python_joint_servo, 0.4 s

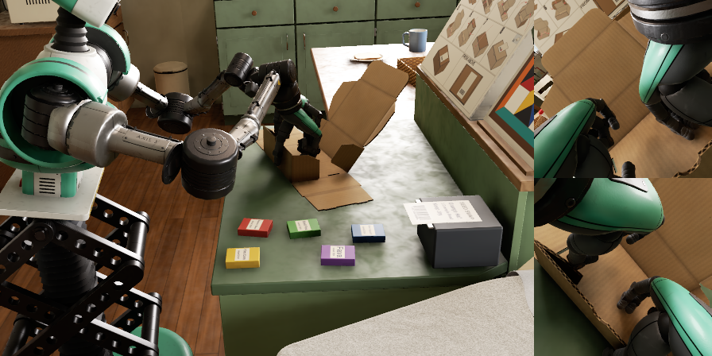R joints 84 26 -69 96 63 -89 39, 519 -10 25, -29 -12 -95, 86 40 -31, 54, tips 16 8 124, 23 76 124, 6 78 124, -10 41 65, -21 40 58. L joints 51 28 -39 118 16 -92 45, 557 90 46, 18 -1 -98, -98 3 -18, 30, tips 16 -16 107, 16 -78 108, 6 -43 74, -10 -40 66, -21 -39 60. Torso joints 182. Base. Camera 336 -1266 567, 9 90 -42, 99 -12 -5
right.servo_j([1.460, 0.446, -1.202, 1.672, 1.102, -1.553, 0.686])
right.gripper.move(0.054)
right.move_thumb(0.016, 0.008, 0.124)
right.move_index(0.023, 0.076, 0.124)
right.move_middle(0.006, 0.078, 0.124)
right.move_ring(-0.010, 0.041, 0.065)
right.move_little(-0.021, 0.040, 0.058)
left.servo_j([0.886, 0.483, -0.687, 2.064, 0.285, -1.609, 0.780])
left.gripper.move(0.030)
left.move_thumb(0.016, -0.016, 0.107)
left.move_index(0.016, -0.078, 0.108)
left.move_middle(0.006, -0.043, 0.074)
left.move_ring(-0.010, -0.040, 0.066)
left.move_little(-0.021, -0.039, 0.060)
torso.move(0.182)
base.move(0.000, 0.000, 0.000)

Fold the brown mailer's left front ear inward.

right.servo_j([1.452, 0.439, -1.214, 1.651, 1.112, -1.562, 0.675])
right.gripper.move(0.055)
right.move_thumb(0.015, 0.011, 0.124)
right.move_index(0.023, 0.079, 0.125)
right.move_middle(0.006, 0.081, 0.125)
left.servo_j([0.887, 0.478, -0.691, 2.065, 0.281, -1.614, 0.783])
left.move_thumb(0.017, -0.014, 0.105)
left.move_ring(-0.010, -0.040, 0.065)
